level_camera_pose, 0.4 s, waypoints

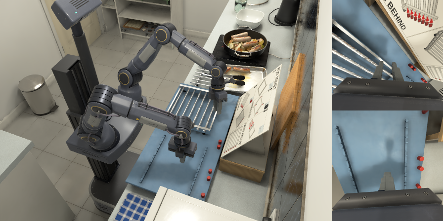R 26 1026 668, 0 100 0, 93 0 -38, 0. L 217 1029 962, 3 95 -30, 34 -29 -89, 24. Base. Camera 1164, -3 73 69, 100 5 0
R506757417500600500593500462000 L554757490503595470534471411024 B500500500

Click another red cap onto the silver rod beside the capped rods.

L554761471529594483503482402024
